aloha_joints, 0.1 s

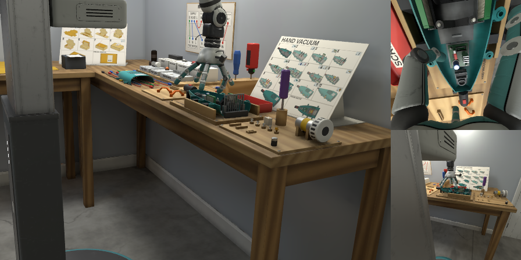R joints -6 47 109 -1 27 -113, 528 48 925, -6 -2 -100, -50 86 2, 158, tips 0 -44 145, 113 -37 128, 69 95 129, -69 95 129, -115 -38 126. Torso joints 856. Base. Camera -221 -1229 1179, 46 84 -27, 88 -47 4
[-0.105, 0.829, 1.902, -0.019, 0.469, -1.974, 1.00, 0.000, -0.044, 0.145, 0.113, -0.037, 0.128, 0.069, 0.095, 0.129, -0.069, 0.095, 0.129, -0.115, -0.038, 0.126, 0.856, 0.000, 0.000, 0.000]

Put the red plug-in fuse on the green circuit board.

[-0.086, 0.816, 1.927, -0.011, 0.438, -2.219, 1.00, 0.000, -0.044, 0.145, 0.112, -0.036, 0.129, 0.069, 0.095, 0.129, -0.069, 0.094, 0.130, -0.115, -0.038, 0.126, 0.856, 0.000, 0.000, 0.000]
